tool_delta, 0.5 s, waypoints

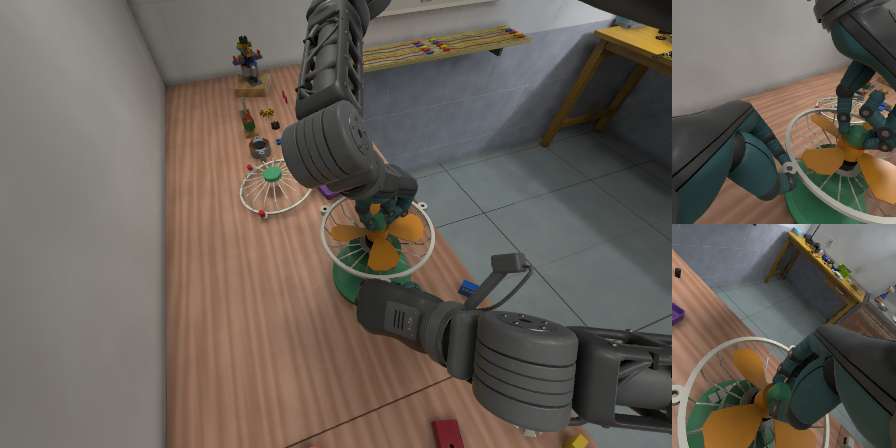R 65 387 337, 0 100 -1, 81 0 58, 18, tips 15 29 124, 24 61 126, 6 62 125, -10 42 56. L 67 414 228, 9 76 64, 99 0 -15, 3, tips 14 -34 124, 16 -60 125, 7 -44 63, -10 -42 56. Base. Camera 560, -1 76 64, 100 1 0

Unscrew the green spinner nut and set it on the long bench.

R500500500499502476485t503520493i498488496m499491496r500501499 L500500500500500500497t504483495i503518493m500499499r500499500 B500500500
